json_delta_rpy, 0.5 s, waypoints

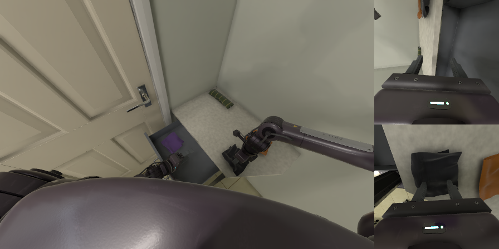R 367 -229 837, 0 0 -100, 73 -68 0, 52. L 351 36 819, 66 -66 -34, -24 24 -94, 70. Base. Head 9 57. Camera 122 10 1487, 53 8 -84, 15 -99 0

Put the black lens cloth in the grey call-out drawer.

{"right": {"position": {"x": -0.2, "y": -0.3, "z": -16.8}, "rotation": {"roll": 0.0, "pitch": 0.2, "yaw": 0.2}, "grip": 0.44}, "left": {"position": {"x": 0.3, "y": -0.3, "z": -0.2}, "rotation": {"roll": 0.0, "pitch": 0.1, "yaw": 0.0}}}
